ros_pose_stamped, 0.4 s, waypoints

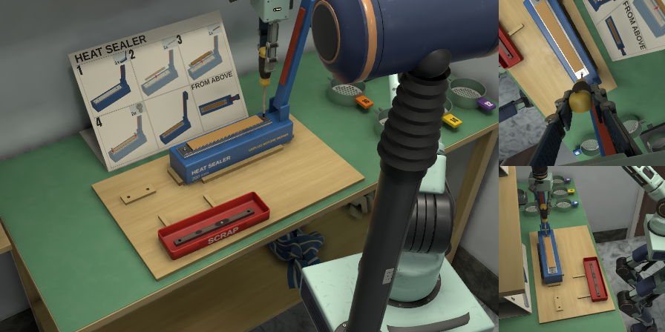R 622 47 1017, 0 0 -100, 100 0 0, 31. Camera -561 508 1806, 70 -25 -66, -32 -95 2
pose: {position: {x: 0.6221, y: 0.0468, z: 1.0169}, orientation: {x: 0.707, y: 0.707, z: -0.001, w: 0.002}}
gripper: {position: 0.0309}

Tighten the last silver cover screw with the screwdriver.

pose: {position: {x: 0.6213, y: 0.0497, z: 1.0129}, orientation: {x: 0.955, y: 0.295, z: -0.002, w: 0.001}}
gripper: {position: 0.0000}
